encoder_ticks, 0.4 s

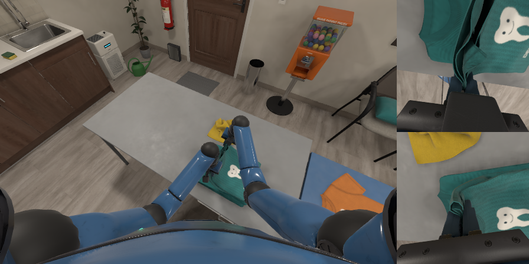R joints -3 18 78 8 -91 -149, 564 -163 945, 8 14 -99, -46 -87 -16, 9. L joints -39 10 89 6 -98 13, 392 -69 945, -5 -9 -99, -46 -88 11, 9. Torso joints 840. Base. Head 0 56. Camera 101 0 1754, 56 0 -83, 0 -100 0
2017,2252,2934,2135,1014,353,9,1602,2159,3066,2118,932,2191,9,840,0,0,2048,2048,2685

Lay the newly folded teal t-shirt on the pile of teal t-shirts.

1976,2291,2846,2097,1041,388,4,1646,2147,3043,2142,966,2145,5,840,0,0,2048,2047,2686
